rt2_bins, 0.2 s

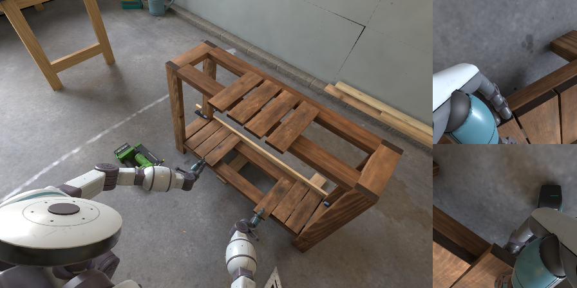R 986 -239 153, 100 3 2, 2 -4 -100, 13, tips 21 41 153, 30 74 154, 5 74 154. L 984 260 181, 98 21 3, 0 -11 99, 30, tips 21 -33 153, 30 -83 155, 5 -83 155. Base. Camera 337 -342 1585, 47 36 -80, 67 -74 6

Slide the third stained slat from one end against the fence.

0 128 128 128 128 128 128 254 128 128 128 128 128 128 128 128 128 129 128 128 127 128 128 189 128 128 128 128 128 128 128 128 128 128 128 128
